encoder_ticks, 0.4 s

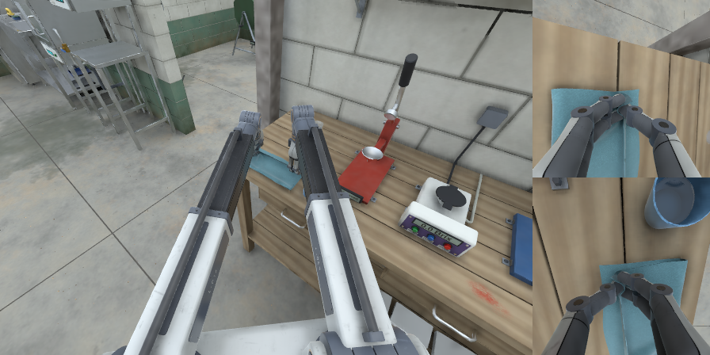R joints 1 98 200 -2 -97 -136, 667 -195 29, 0 -4 -100, -70 71 -3, 0, tips 0 -5 146, 12 3 147, -12 5 147. L joints -16 95 249 -3 -67 154, 804 -39 31, 47 -8 -88, 64 -66 40, 0, tips 0 5 146, 12 -3 147, -12 -3 147. Torso joints 562. Camera 42 -8 654, 69 -7 -72, -10 -100 0
2064,3159,200,2022,942,496,0,0,-5,146,12,3,147,-12,5,147,1861,3127,249,2009,1289,3803,0,0,5,146,12,-3,147,-12,-3,147,562

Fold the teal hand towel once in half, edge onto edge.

2065,3162,200,2021,938,495,30,0,-26,145,12,25,146,-12,24,147,1863,3130,249,2012,1288,3801,29,0,25,146,12,-25,146,-12,-25,147,562
